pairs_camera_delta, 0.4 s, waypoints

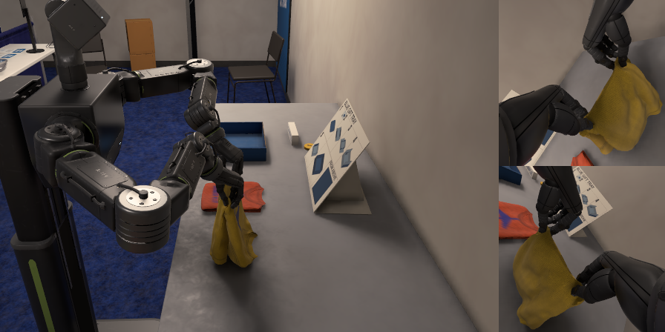R -52 94 1142, 0 89 46, 89 -21 40, 1, tips 14 31 105, 18 45 106, 8 45 106, -11 38 102, -23 40 92. L -55 37 1251, 0 89 46, -92 -18 35, 0, tips 15 -32 105, 19 -45 106, 7 -44 106, -10 -38 102, -23 -40 92. Base. Camera 808, 1 -89 -46

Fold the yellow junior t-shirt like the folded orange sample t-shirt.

R: position x=-1 y=-17 z=-9 rotation rx=-0.1 ry=+0.0 rz=+0.1 grip=-1 thumb thumb_x=+5 thumb_y=+39 thumb_z=-25 index index_x=-2 index_y=-23 index_z=-12 middle middle_x=-4 middle_y=-12 middle_z=-7 ring ring_x=+0 ring_y=+0 ring_z=+0 little little_x=+0 little_y=+0 little_z=+0 | L: position x=-2 y=-18 z=-9 rotation rx=+0.1 ry=+0.0 rz=+0.1 thumb thumb_x=+4 thumb_y=-41 thumb_z=-25 index index_x=-4 index_y=+25 index_z=-13 middle middle_x=-4 middle_y=+11 middle_z=-6 ring ring_x=+0 ring_y=+0 ring_z=+1 little little_x=+0 little_y=+0 little_z=+0 | base forward=+0 left=+0 turn_left=+0.0
